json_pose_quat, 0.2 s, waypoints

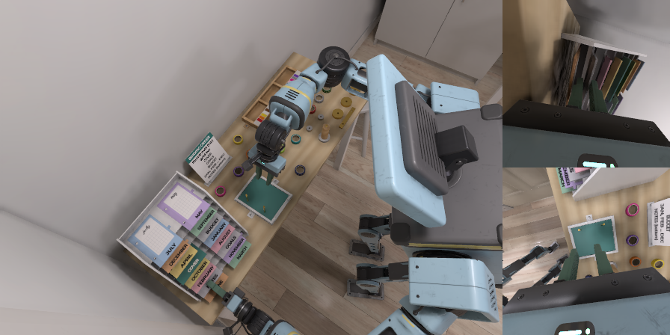R 545 -41 214, 11 23 -97, 91 -42 0, 30. L 677 303 51, 90 -44 1, -1 2 100, 13. Base. Camera 417 404 1224, 16 -42 -89, -98 -18 -9
{"right": {"position": [0.545, -0.041, 0.214], "rotation": [0.069, -0.836, -0.533, -0.108], "gripper": 0.030}, "left": {"position": [0.677, 0.303, 0.051], "rotation": [0.606, 0.592, 0.378, 0.374], "gripper": 0.013}, "base": [0.000, 0.000, 0.000]}

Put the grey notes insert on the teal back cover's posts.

{"left": {"gripper": 0.009}}
